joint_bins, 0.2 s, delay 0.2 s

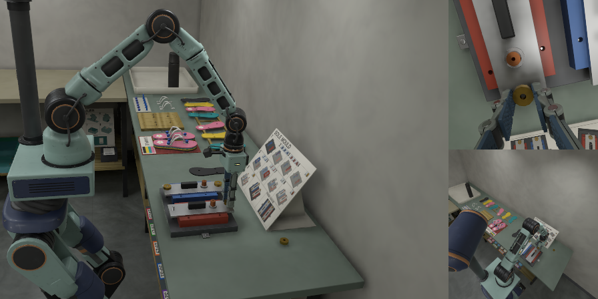R joints -6 44 -13 102 14 36 -17, 527 -37 818, 0 -1 -100, -4 100 -1, 28. Torso joints 352. Base. Camera 137 -1208 1559, 27 87 -41, 96 -26 8

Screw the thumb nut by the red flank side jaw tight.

123 129 122 128 136 130 152 39 128 128 128 128
